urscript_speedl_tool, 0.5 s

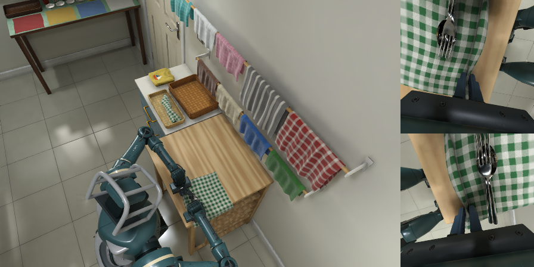R 17 1497 508, 0 100 9, 90 -4 43, 11. L -53 1497 653, 9 99 -6, -90 6 -43, 8. Base. Camera 1510, 3 81 59, 100 -3 0

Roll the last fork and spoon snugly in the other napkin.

speedl(in_tool([0.000, 0.008, 0.000, 0.00, 0.00, 0.01]), a=5) # right
rq_move(244) # right
speedl(in_tool([-0.001, -0.008, 0.001, 0.00, 0.00, 0.00]), a=5) # left
rq_move(238) # left
set_base([0.000, 0.000, 0.000])
